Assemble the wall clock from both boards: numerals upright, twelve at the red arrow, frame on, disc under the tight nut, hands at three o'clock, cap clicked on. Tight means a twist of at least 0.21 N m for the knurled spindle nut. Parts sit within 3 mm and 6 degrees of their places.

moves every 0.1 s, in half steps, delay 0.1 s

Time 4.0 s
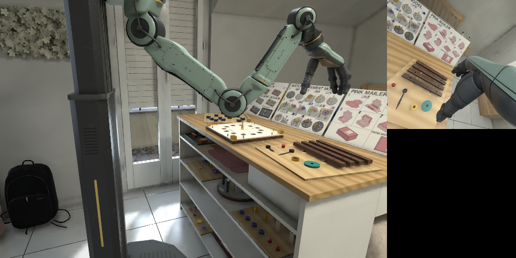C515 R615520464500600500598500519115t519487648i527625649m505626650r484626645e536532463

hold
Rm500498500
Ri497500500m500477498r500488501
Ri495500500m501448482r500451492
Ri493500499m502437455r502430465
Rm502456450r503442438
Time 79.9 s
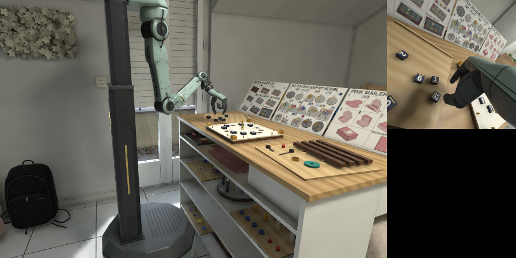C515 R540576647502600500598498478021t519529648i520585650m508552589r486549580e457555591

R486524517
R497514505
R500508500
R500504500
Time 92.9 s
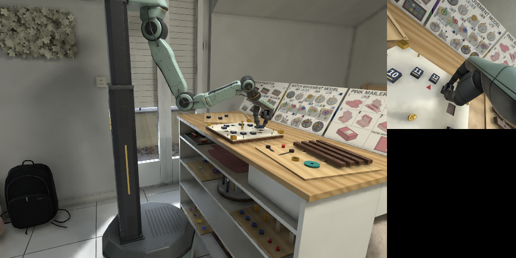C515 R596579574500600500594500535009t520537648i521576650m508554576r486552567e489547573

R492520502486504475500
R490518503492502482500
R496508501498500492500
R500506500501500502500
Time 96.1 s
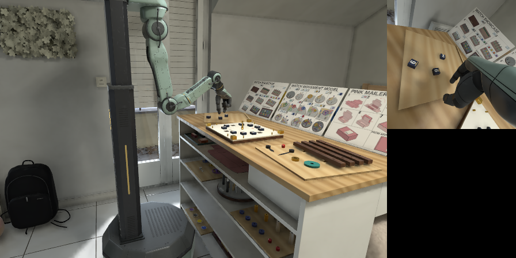C515 R544573650501600499563500577021t520528649i520585650m508553590r487549579e461555589

R432510603503478501500
R438516595503480501500
R455524569503486501500
R473528540503492501500
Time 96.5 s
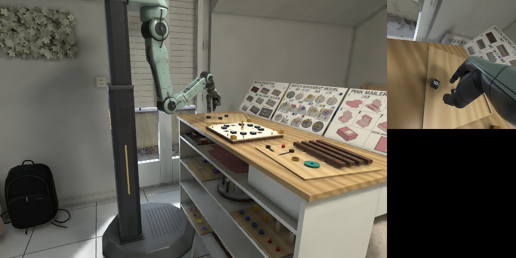C515 R529575672500600499551501586021t520528649i520585650m508553590r487549579e460555592

R489524518
R497514505
R500506500
R500504500
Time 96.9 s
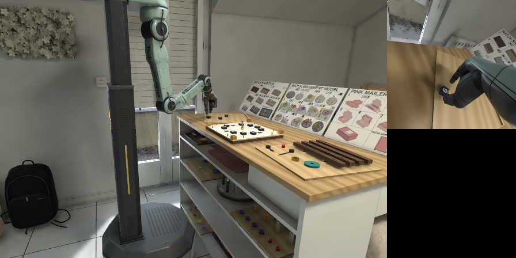C515 R527580675500600500549500587021t520528649i520585650m508553590r487549579e459555592

hold
hold
hold
R502514499
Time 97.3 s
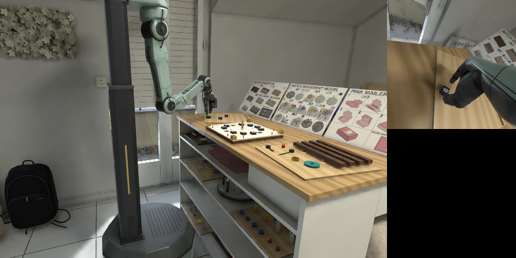C515 R527580675500600500549500587021t520528649i520585650m508553590r487549579e459555591

R502528499500502500500t500501500
R500530500t500504500i500496500
R500522500t500508500i501492500
R500514500t500509500i501490500
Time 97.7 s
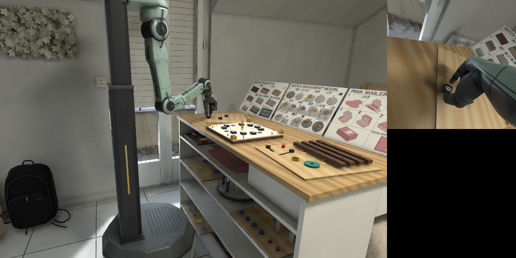C515 R527586675500600500550500587016t520532649i520581650m508553590r487549579e457555590

Rt500503499i500497499m499500499
Rt500507498i500494498m500500497r500500497
Rt501512497i502490497m500499496
Rm500500496r500500496
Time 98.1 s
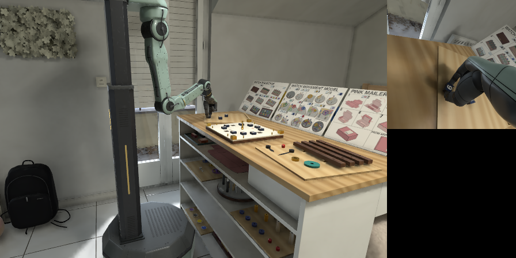C515 R527586675500600500550500587009t520536648i521577649m508552587r487549577e457555590

Rm500500496r500500497
R500496500i501489497m500500496r500500497
R499478498m500500496r500500497
R500458494500504500500m500500496r500501497
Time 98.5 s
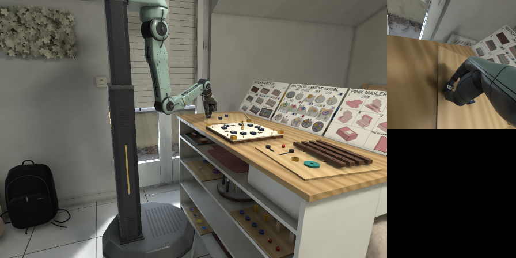C515 R527584675500600500550500587009t520537648i521577649m508552582r487549573e458555590

R505448471500518500500
R511448442500536500500m500500497r500501497
R515458409500554500500
R519472387498568501500m500501497r500501497
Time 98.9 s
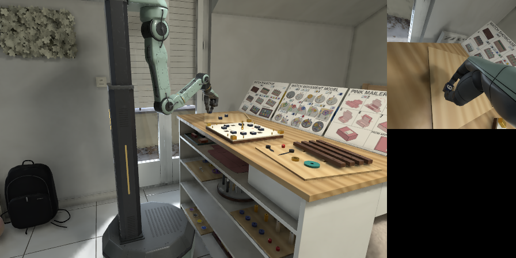C515 R529574663500600501570499571009t520537648i521577649m508553578r486550569e454556587

R521486376498574501500
R523496373498576501500
R523502373497578499500
R521502374496578499500
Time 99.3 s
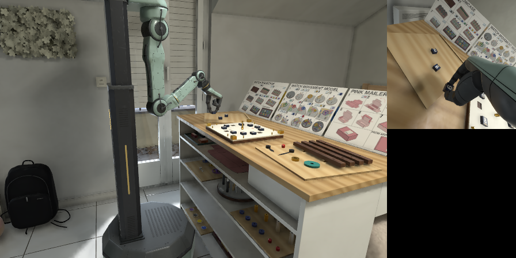C515 R534572636500600501598500522009t520537648i521577649m508554576r486551568e445556579

R521502374496578501500
R523500373498578501500
R523500375496576499500
R523502373496576499500
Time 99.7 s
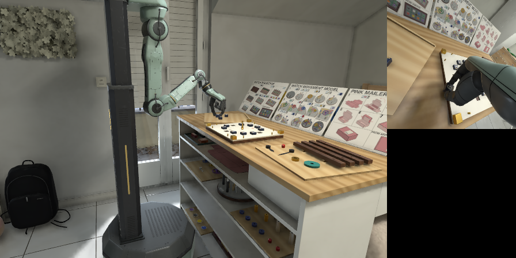C515 R539572608500600502593501465009t520537648i521577649m508554576r486551568e443556578

R523502373496578499500
R523502373496578501500
R522508378496576501500
R521516386496570501500
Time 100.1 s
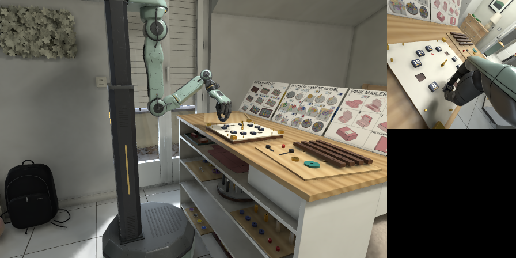C515 R544573581500600502559501419009t520537648i521577649m508554576r486551568e449556581

R516522417496550501500
R509526449496530499500
R503520476496516499500
R500514494
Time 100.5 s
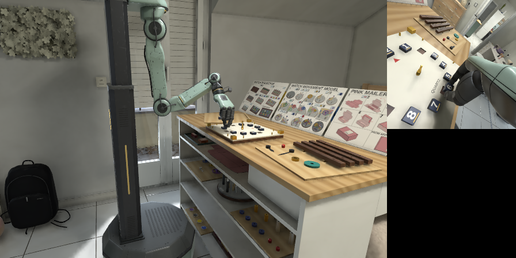C515 R546577568500600501535501406009t520537648i521577649m508554576r486551568e454556582

hold
R501504502
hold
hold
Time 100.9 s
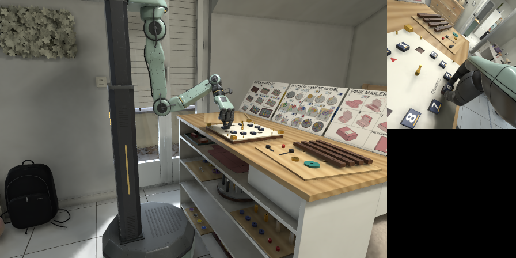C515 R546579568500600500535500406009t520537648i521577649m508554576r486551568e454556582

hold
R501512504485500507500
R502522506475500512500
R502518506482500510500
R501510504
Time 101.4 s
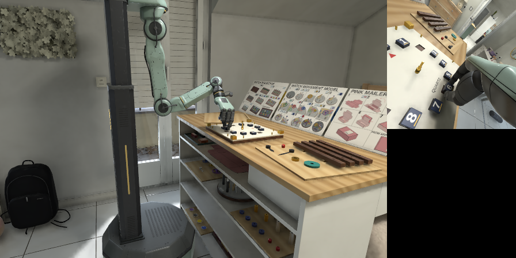C515 R546581568495599488535491407009t520537648i521577649m508554576r486551568e456556583

R501504502504500499500
R500502500507498496500t501508498i501492498r500501500
R499502498513500494500t500503499i500497499r500501500
R499504496515500493500t500499500i500501500r500499500
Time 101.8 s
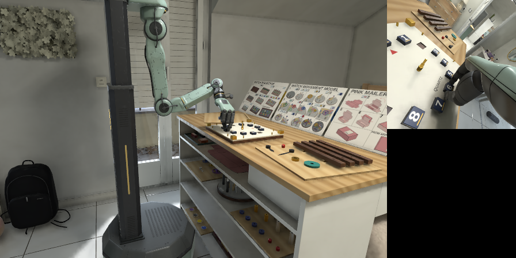C515 R546583569496600491536493407009t520537648i521577649m508554576r486551568e454556582

R499506496511500494500r500499500
R497506497505500496500t500499500i500501500
hold
Rt500497500i499503500
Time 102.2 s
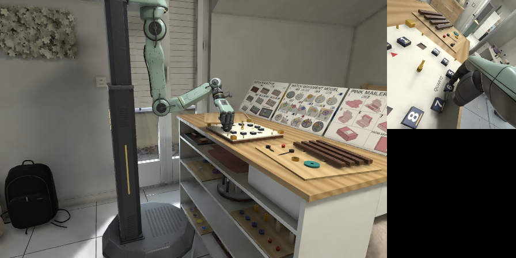C515 R546583568499600498535499406012t520535648i521579650m508554576r486551568e452556582

Rt500495500i499504500
Rt500494500i500503500
R500502500t500494501i500500499
R500492500t500494501i500499500e502490499
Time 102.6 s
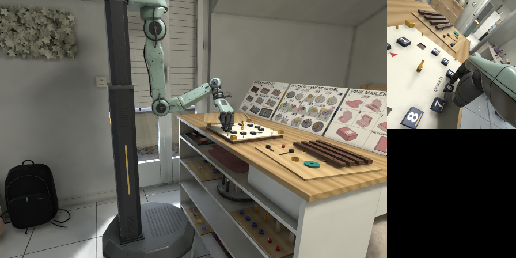C515 R546583568499600498535499406016t520532648i520582649m508554576r486551568e452556582

R501478502i500499500e500476500
R501466502i500500501m500499504r500499503e500464500
R500468500t500501500i500501500m500498508r500499506e500466500
R499480498t500501500i500502500m500498509r500499508e500478500
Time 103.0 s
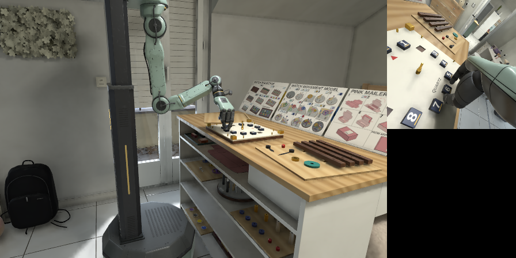C515 R546578569499600498535498406020t519528649i520582650m508553578r487550569e452550582

Rm500500506r500499507
R500498500m500502504r500499505
Rm500500503r500499503
Rm500500503r500500502
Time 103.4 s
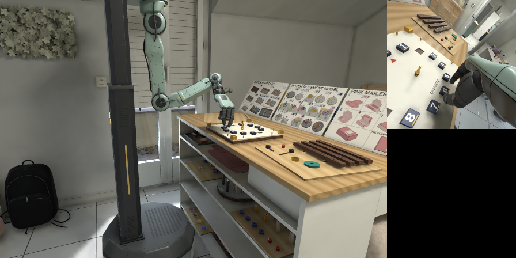C515 R546576568499600498535498406020t520529649i520584650m508552587r487548578e452549582

hold
R500488500502500499500
R499468503
R500462515502496499500m499501501
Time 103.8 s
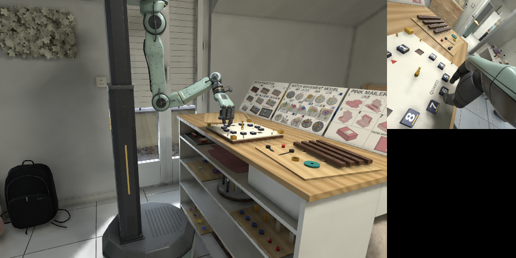C515 R546573569500600499535499406020t520529649i520584650m508552589r487549579e453549582

R506472538502490499500
R509488568502484499500
R513500601502478499500
R517504619500474500500
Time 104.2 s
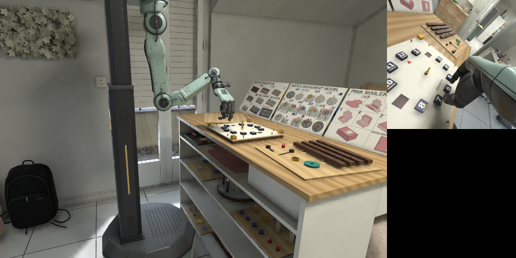C515 R548569583500600500546499411020t520529649i520584650m508553589r487549579e456548584

R517504625501470502500
R517506627503470501500
R517504627502470499500
R517504627502470499500
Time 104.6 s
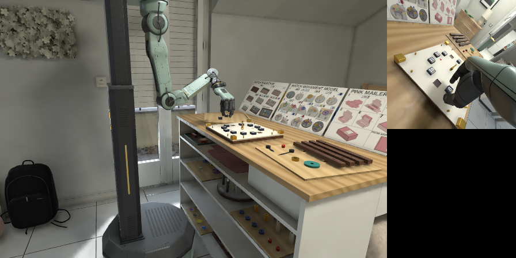C515 R551570610500600499564499423020t520529649i520584650m508553589r487549579e461548590

R517504627503470501500
R517504627504470501500
R517504627504470501500
R517504627503470501500
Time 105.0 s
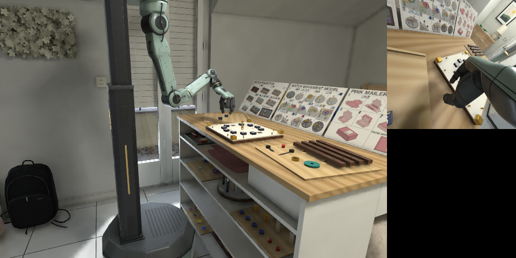C515 R555571638500600499580500439020t520529649i520584650m508553589r487549579e468545600

R519504626502470499500
R517504627502470499500
R517504627502470499500
R519508624504472499500
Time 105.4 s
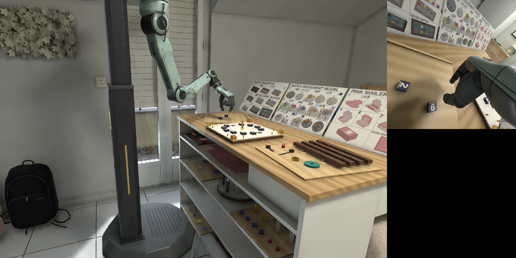C515 R558572666500600498591499459020t520529649i520584650m508553589r487549579e475540613

R517514620504472499500
R513522599502476499500
R508528565502484499500
R506526532504492501500
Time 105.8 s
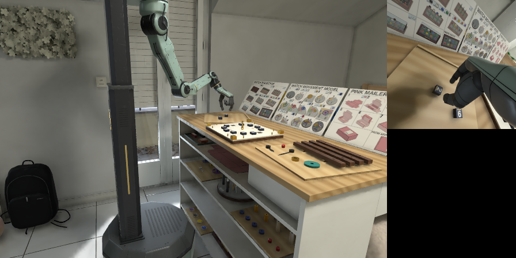C515 R561577687500600498597500475020t520529649i520584650m508553589r487549579e480534623

R504516511
R503508501
hold
hold
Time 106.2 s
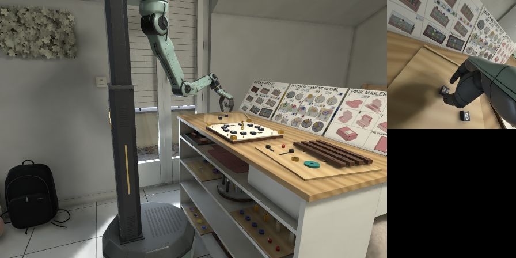C515 R561579689500600500597500476020t520529649i520584650m508553589r487549579e480534624

R500502500
hold
hold
hold
R502514499499494498500
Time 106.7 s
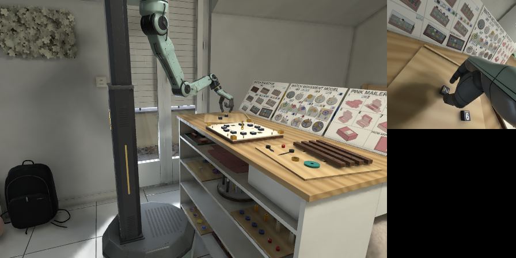C515 R561580689500600500597500476020t520529649i520584650m508553589r487549579e480534623

R501530497499490498500t500502500
R501532497t500505500i500497500
R499522498500498500500i500493500
R500514500t500504500i501490501
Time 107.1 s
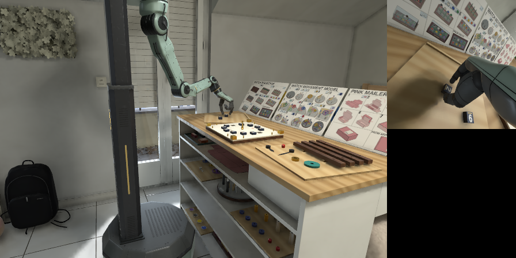C515 R562585688500600500598500480017t520532649i520583650m508553589r487549579e479535622

Rt500504500i500497500
Ri500496500
Rt500502499i500496499
Rt500506498i501490498m500500497r500500498
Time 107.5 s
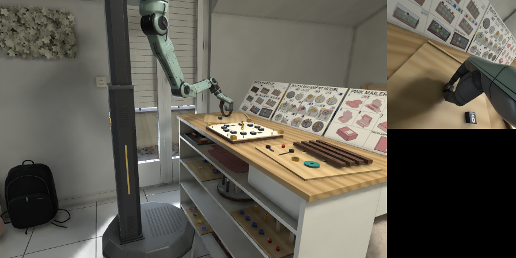C515 R562586688500600500598500480011t520535649i521577650m507553590r487549579e479535622

Rt501511497i502487496m500500496r500500496
R500496500t501512497m500500496
R499478498t501513497i502488497m500500496r500500497
R500458494500498500500m500500496r500500497
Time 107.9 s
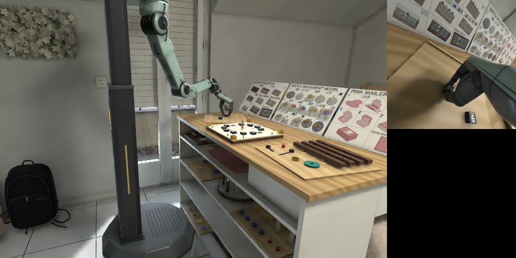C515 R562585688500600500598500480010t520534648i521574650m508553586r487549576e479535622

R508448472500486500500m500500496r500500497
R514450445500474500500m500500496r500501497
R518460419501462502500m500500496r500501497
R522468403501454502500
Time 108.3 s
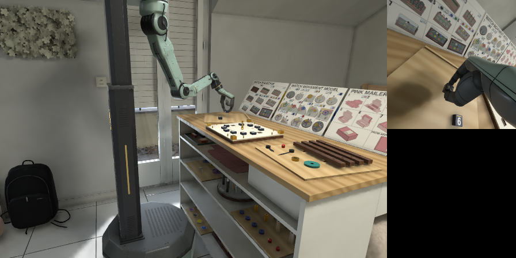C515 R564575680501600500600499494010t519535648i521575650m508553580r487549572e477539613

R524478398500452500500m500500497r500501497
R524488398500450500500
R522494398500450500500m500501498r500501498
R522494398498452501500
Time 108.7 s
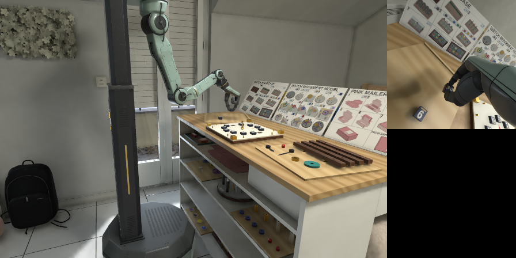C515 R569570658500600500595500531010t519535648i521575650m508553577r487550569e474544597

R525492400498452501500
R525492400500452500500
R524492398500452500500
R525492395500450500500
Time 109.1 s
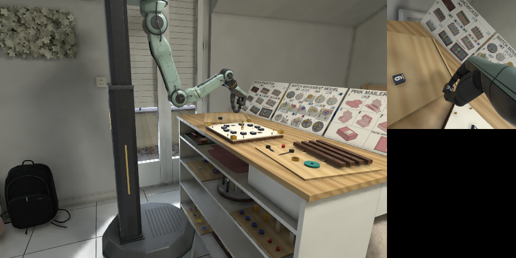C515 R574569636501600500577499564010t519535648i521575650m508554576r487551568e478544589

R526492391499446503500
R528492384498444501500
R529492380499444496500
R526492378498442494500
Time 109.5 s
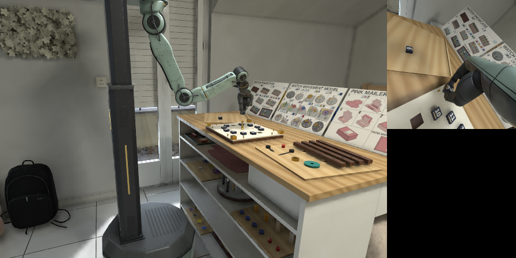C515 R580567611502600501545499589010t519535648i521575650m508554576r487551568e491539580

R526494378496440495500
R527496380496442495500
R528498382496444493500
R524504398496450495500t503512497r500501499
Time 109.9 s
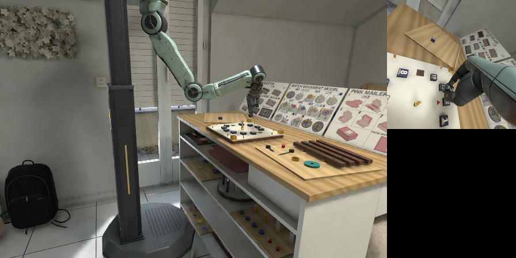C515 R586566584508600502502498600010t519535648i521575650m508554576r487551568e507529568

R517510434497466503500
R509514462499480509500
R509516474499486511500
R509518474501488510500
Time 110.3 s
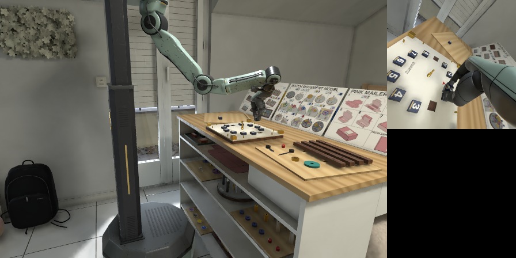C515 R589568571505600504479497598010t521535648i521575650m508554576r487552567e517520562

R510518472501488510500
R509516470501486510500
R507518475497488505500
R503526482493490498500
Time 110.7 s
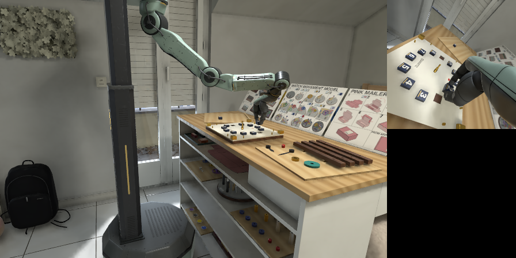C515 R591572564497600506469494595010t521535648i521575650m508554576r487552567e525509558

R501526489490492495500
R502516493492496494500
R501510496
R499510498497500499500
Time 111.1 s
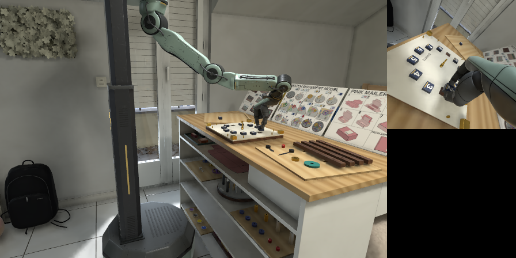C515 R591577562500600500465500594010t521535648i521575650m508554576r487552567e525509558

R500508500
hold
hold
R500500500
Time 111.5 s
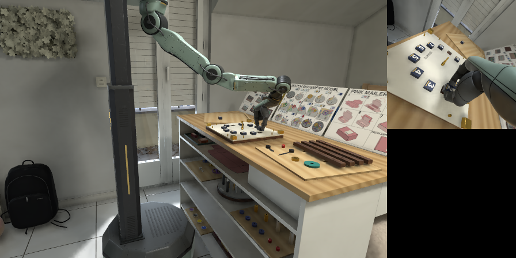C515 R591578562500600500465500594010t521535648i521575650m508554576r487552567e525509558

hold
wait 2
R497510503498496488500
R495520504496492480500t500512497
R493518504496494487500
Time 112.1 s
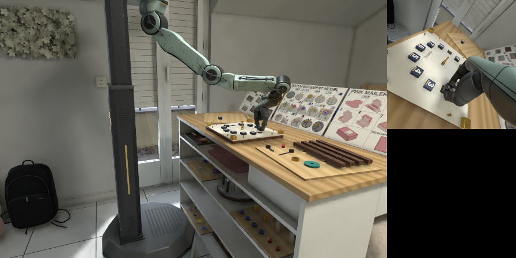C515 R591580562506600499463503593010t521535648i521575650m508554576r487552567e521515560

R499510503
R500506500501498502500
R498504501504500507500t501509498i501491497
R500504500506500511500t500503499i500497499
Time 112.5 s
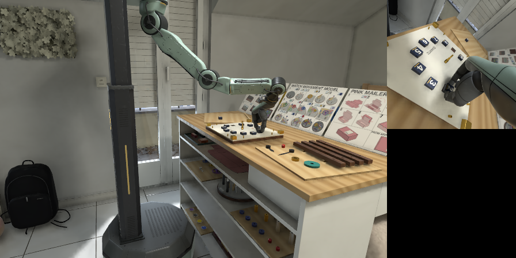C515 R591582562508600498461505592010t520535648i521575650m508554576r487552567e521515560

R503504497504500513500t500499500i500501500
R505502496504500511500
R504502499502500508500t500499500i500501500
hold
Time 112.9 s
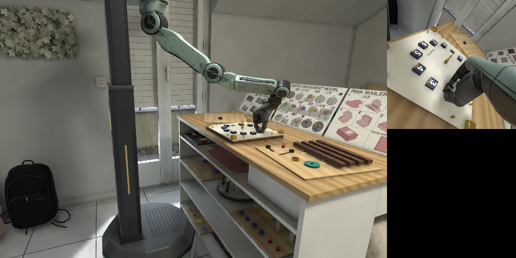C515 R591583562500600502461498592013t520533648i521577651m508554576r487552567e529505558

Rt500497500i500503500
Rt500493500i499508499m500499503r500498504
Rt500491500m500499504r500497507
Rt500495500i499504500m500499509r500497508
